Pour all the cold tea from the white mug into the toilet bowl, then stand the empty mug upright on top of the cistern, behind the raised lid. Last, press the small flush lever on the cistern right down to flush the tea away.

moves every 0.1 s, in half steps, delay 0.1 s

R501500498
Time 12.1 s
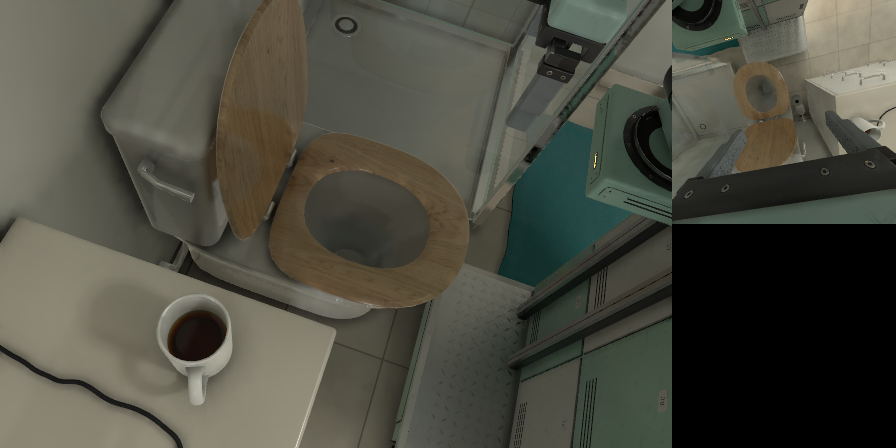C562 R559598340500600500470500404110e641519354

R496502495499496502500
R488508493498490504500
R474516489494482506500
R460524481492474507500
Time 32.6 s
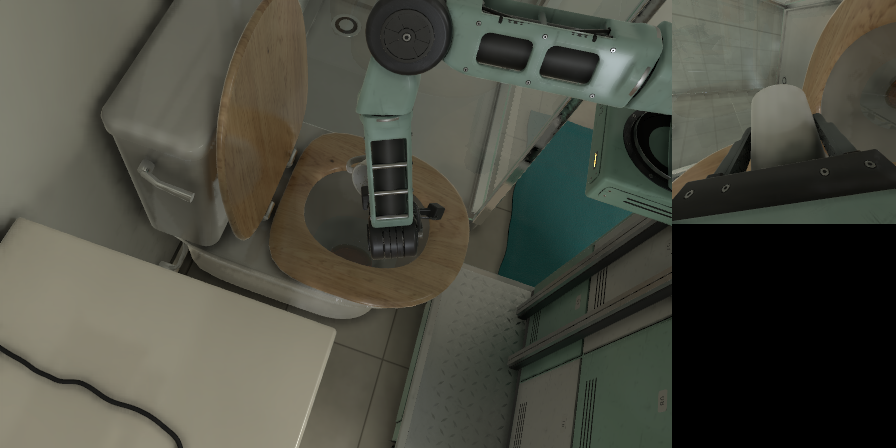C562 R552727394506553585519583447078e540620381

R458434468484514534500
R450428466484514534500
R445426464482516534500e519418524
R438420460481516535500e523418521
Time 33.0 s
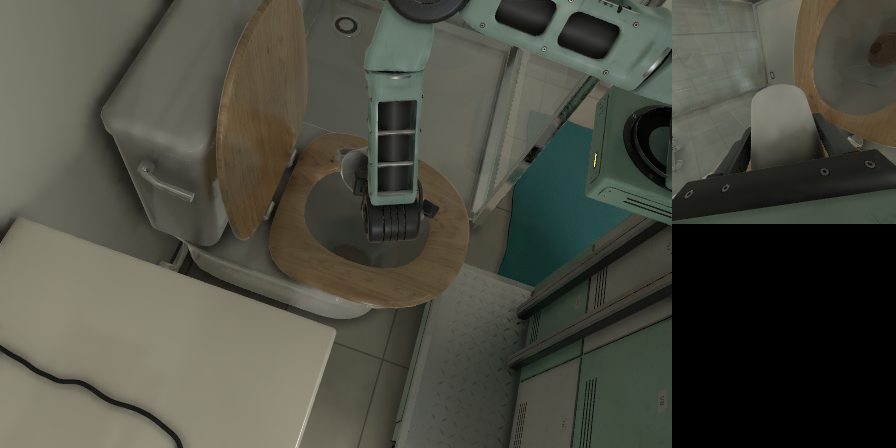C562 R544715388500564577495577437078e541604385

R438420460482514534500e525422518
R436418459482514534500
R436420459482514534500
R434418458481514535500
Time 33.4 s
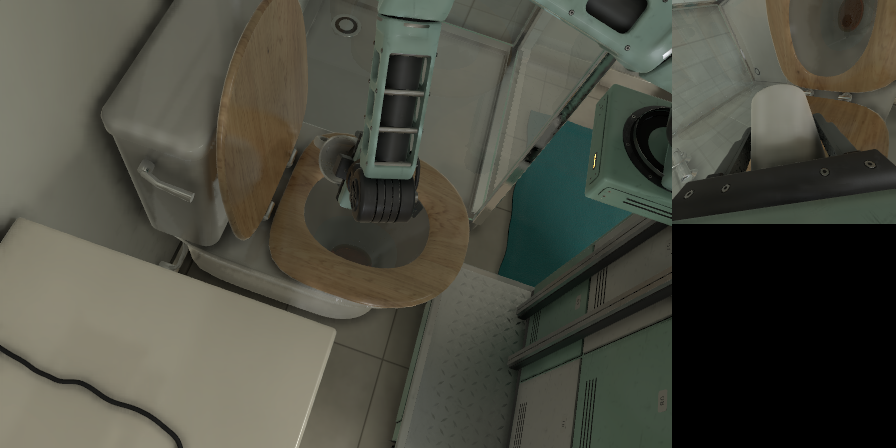C562 R531700381492572569471564429078e546588389

R433416460483514536500
R434416458481514535500
R434416458482514534500e526450502
R431416459482516534500
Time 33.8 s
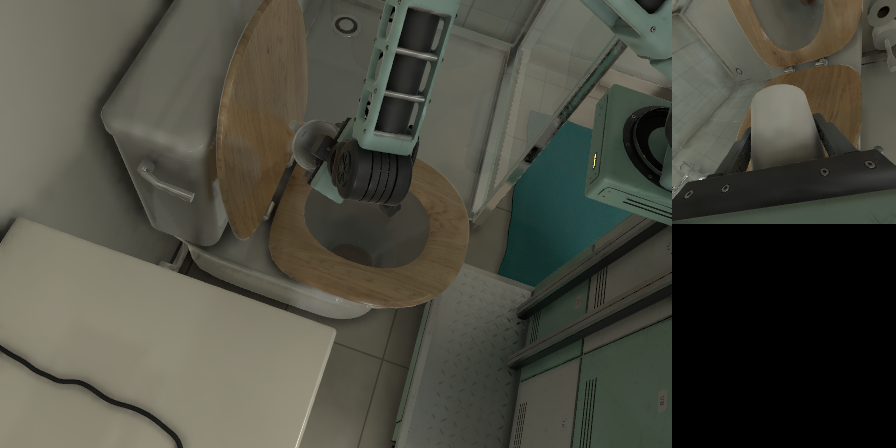C562 R518685373481577560451546426078e551575389

R427416463481516535500
R417420469481514535500
R407424480484512534500
R395436494487512529500
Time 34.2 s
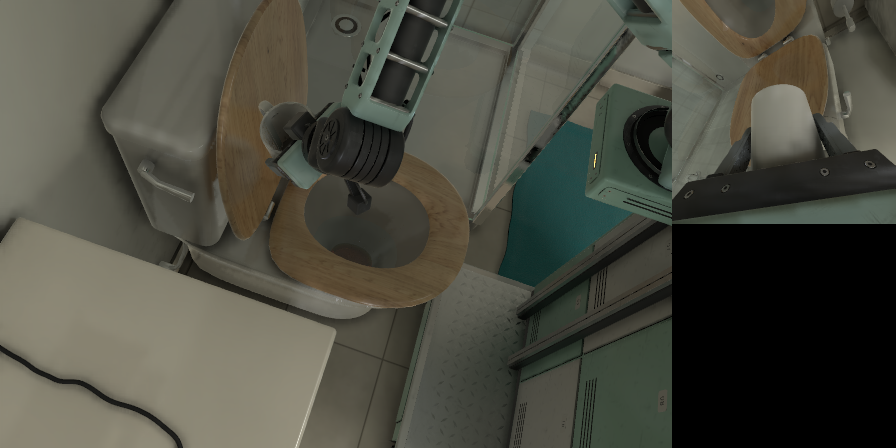C562 R504669366469579553436523427078e556567389

R389448509487510525500e498510508
R387468526491508518500
R390484541495504513500
R392498549498502508500
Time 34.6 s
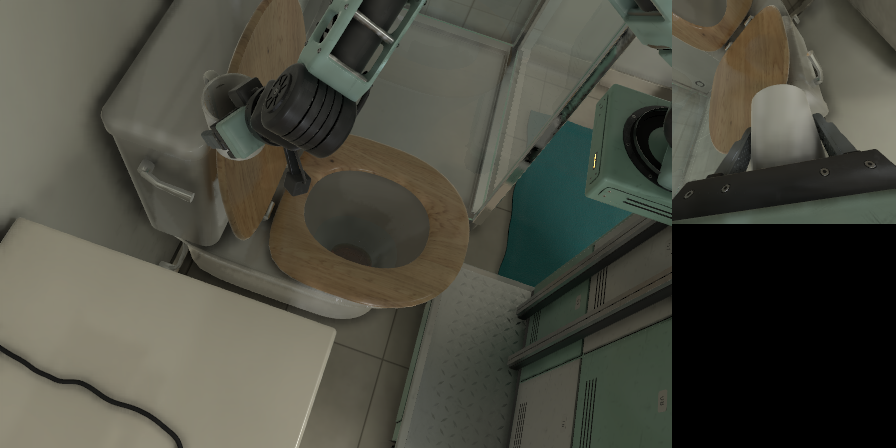C562 R482659367460578548428505431078e556568390

R396504555499500506500
R406514566500500504500
R422522574500500504500
R450534582e491552529
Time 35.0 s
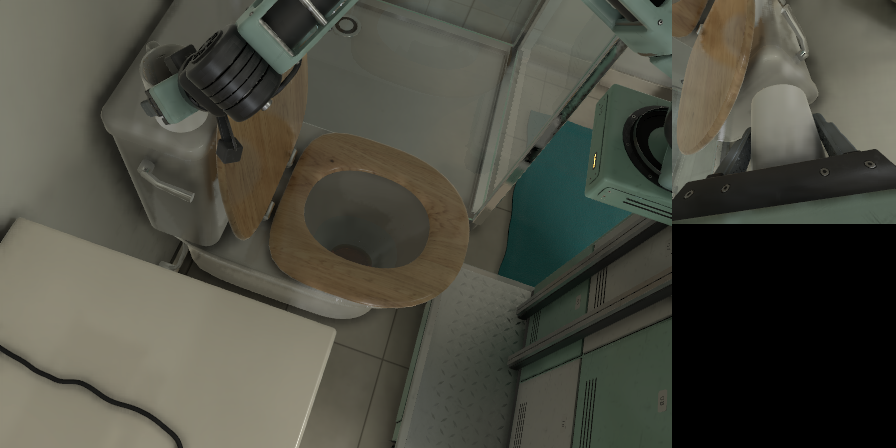C562 R462660378457577548427501432078e551576390

R477542581
R496548563
R500546534
R502538513
